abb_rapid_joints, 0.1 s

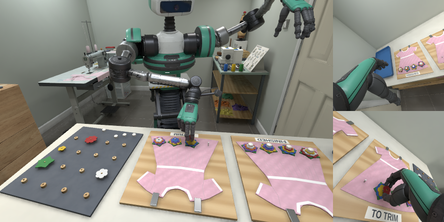R joints 85 14 -97 92 -139 92 -71, 521 12 850, 3 -1 -100, 89 -45 3, 21, tips 15 29 124, 24 64 125, 7 65 125, -10 43 56, -22 41 51. L joints 17 110 19 103 106 -77 19, 446 396 1220, 0 0 -100, -100 0 0, 96, tips 15 12 123, 21 -106 124, 4 -106 125, -13 -107 122, -28 -104 102. Torso joints 247. Base. Camera 1083 -152 1264, -89 10 -45, 13 99 -3
T_ROB_R: MoveAbsJ [85.3,14.1,-97.4,91.9,-139.0,92.4,-71.1], vmax, fine, tool0;
T_ROB_R: g_MoveTo 21.0;
T_ROB_R: Set_thumb [15.5,29.0,124.4];
T_ROB_R: Set_index [23.7,64.4,125.1];
T_ROB_R: Set_middle [6.5,65.4,125.4];
T_ROB_R: Set_ring [-10.0,42.7,55.9];
T_ROB_R: Set_little [-21.6,41.3,51.1];
T_ROB_L: MoveAbsJ [17.0,110.0,19.4,103.3,105.6,-77.4,19.5], vmax, fine, tool0;
T_ROB_L: g_MoveTo 96.0;
T_ROB_L: Set_thumb [15.0,12.0,123.1];
T_ROB_L: Set_index [21.1,-105.7,124.2];
T_ROB_L: Set_middle [4.0,-106.2,125.3];
T_ROB_L: Set_ring [-12.5,-106.9,121.5];
T_ROB_L: Set_little [-28.2,-104.4,102.2];
Set_torso [246.8];
Set_base [0.0,0.0,0.0];

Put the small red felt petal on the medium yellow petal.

T_ROB_R: MoveAbsJ [84.7,13.0,-97.9,90.4,-139.5,91.6,-70.8], vmax, fine, tool0;
T_ROB_R: g_MoveTo 6.5;
T_ROB_R: Set_thumb [16.3,40.7,121.4];
T_ROB_R: Set_index [22.9,59.5,123.8];
T_ROB_R: Set_middle [6.4,59.3,123.1];
T_ROB_R: Set_ring [-10.1,43.0,55.7];
T_ROB_R: Set_little [-21.1,40.9,51.3];
T_ROB_L: MoveAbsJ [17.0,110.0,19.4,103.4,105.6,-77.4,19.6], vmax, fine, tool0;
